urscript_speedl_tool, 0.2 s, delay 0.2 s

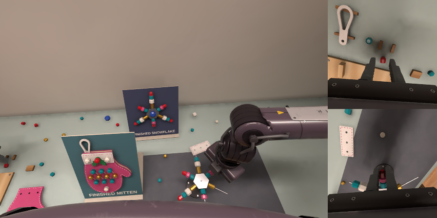R 183 591 156, 0 100 0, 57 0 -82, 13. L -672 664 206, 0 100 1, 96 0 27, 30. Base. Head 2 54. Camera 1507, 0 81 58, 100 0 0

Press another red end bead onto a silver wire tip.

speedl(in_tool([0.000, 0.000, 0.000, 0.00, 0.00, 0.00]), a=5) # right
rq_move(189) # right
speedl(in_tool([-0.005, 0.002, 0.069, 0.00, 0.00, 0.00]), a=5) # left
rq_move(185) # left
set_base([0.001, -0.002, 0.00])
set_head([0.00, 0.00])
